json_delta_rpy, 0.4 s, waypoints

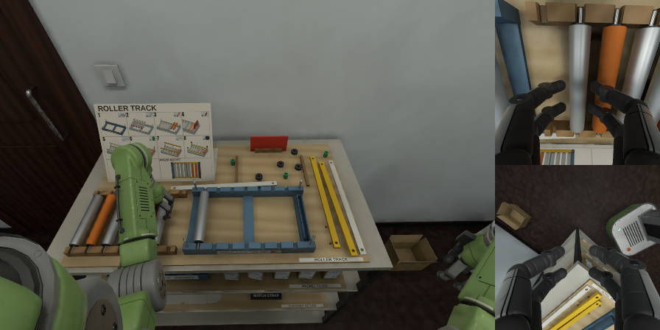R 444 -425 1023, 0 0 -100, -85 53 0, 34, tips 18 -25 147, 18 24 146, -18 24 146, -18 -24 146. L 460 412 948, 0 0 -100, -26 97 0, 34, tips 18 25 146, 18 -25 147, -18 -25 146, -18 25 147. Base. Head 14 47. Camera 111 19 1647, 66 16 -73, 24 -97 0

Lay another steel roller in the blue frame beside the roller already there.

{"right": {"position": {"x": 0.0, "y": 0.2, "z": 0.1}, "rotation": {"roll": 0.0, "pitch": -0.1, "yaw": 0.0}, "thumb": {"thumb_x": 0.0, "thumb_y": 0.0, "thumb_z": 0.1}, "index": {"index_x": 0.0, "index_y": 0.3, "index_z": -0.1}, "middle": {"middle_x": 0.0, "middle_y": 0.3, "middle_z": -0.1}, "ring": {"ring_x": 0.0, "ring_y": -0.3, "ring_z": 0.1}}, "left": {"position": {"x": 0.1, "y": 0.3, "z": -27.3}, "rotation": {"roll": -0.1, "pitch": 0.1, "yaw": 0.4}, "thumb": {"thumb_x": 0.0, "thumb_y": 0.1, "thumb_z": 0.0}, "index": {"index_x": 0.0, "index_y": 0.2, "index_z": 0.0}, "middle": {"middle_x": 0.0, "middle_y": 0.2, "middle_z": 0.3}, "ring": {"ring_x": 0.0, "ring_y": -0.2, "ring_z": 0.0}}, "base": {"forward": -0.1, "left": 0.1, "turn_left": 0.0}}
